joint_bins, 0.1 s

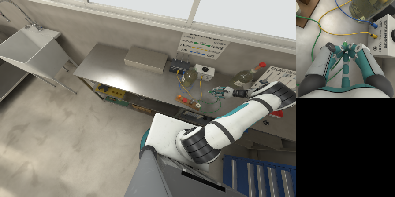R joints 39 69 70 -134 -69 148, 608 -232 84, 22 69 -69, 84 -49 -22, 13, tips 0 -14 146, 14 -5 147, 8 11 147, -8 12 147, -14 -5 147. Torso joints 806. Base. Camera -1 204 909, 38 13 -92, 33 -94 0

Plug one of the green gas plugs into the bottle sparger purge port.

129 121 140 140 137 128 20 128 128 128 128 128 128 128 128 128 128 128 128 128 128 127 128 128 128 128
